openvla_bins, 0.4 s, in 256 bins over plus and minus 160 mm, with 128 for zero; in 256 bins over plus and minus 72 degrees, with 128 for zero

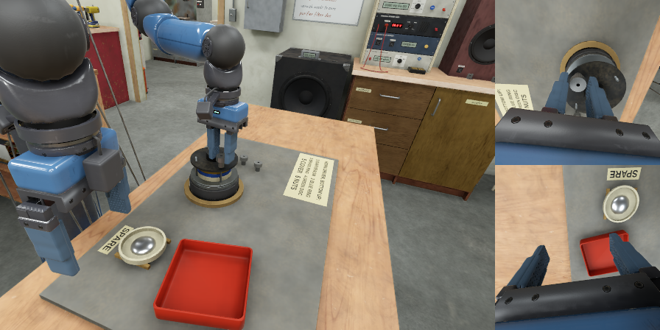R -191 82 337, -7 85 52, 18 -50 85, 94. L -58 -24 603, -7 85 52, -88 -29 36, 30. Base. Camera 1287, 7 -85 -52

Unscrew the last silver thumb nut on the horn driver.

128 128 128 128 128 128 255 128 128 127 123 195 169 81 128 128 128
